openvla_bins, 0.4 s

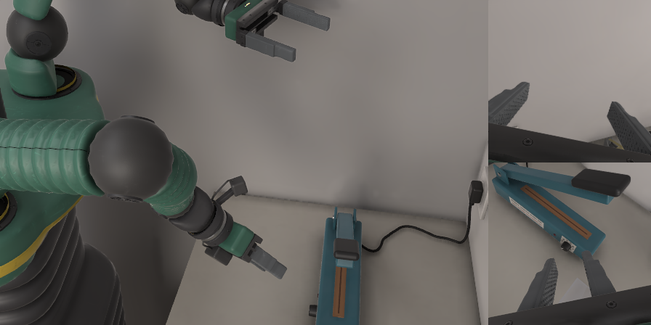R 48 189 1180, 62 52 58, 59 17 -79, 36. L 112 -225 1172, 82 39 -41, -57 57 -59, 110. Camera 1018, 1 -81 -58

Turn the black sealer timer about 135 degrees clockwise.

137 141 160 101 174 144 83 128 128 129 128 128 128 255
